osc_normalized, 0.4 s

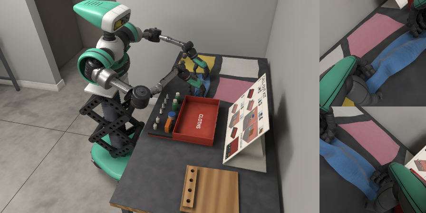R 555 59 20, 0 8 -100, 99 16 1, 47, tips 15 16 125, 21 78 125, 4 78 125, -13 78 122, -27 80 109. L 555 242 23, 0 -9 -100, -98 18 -1, 46, tips 15 -16 124, 21 -77 126, 4 -78 125, -13 -77 121, -28 -80 109. Base. Camera 722 -1254 975, -23 74 -63, 96 26 -5

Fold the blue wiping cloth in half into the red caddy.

[-0.001, 0.013, -0.001, 0.000, 0.000, 0.000, 0.17, 0.004, 0.048, -0.006, 0.000, -0.018, 0.000, 0.000, -0.006, 0.000, 0.000, -0.033, 0.000, -0.001, -0.033, 0.000, 0.050, 0.028, -0.013, 0.000, 0.000, 0.000, 0.19, 0.002, -0.048, -0.003, 0.000, 0.026, -0.003, 0.001, 0.011, 0.000, 0.000, 0.038, 0.000, 0.000, 0.038, 0.000, 0.000, 0.000, 0.000]
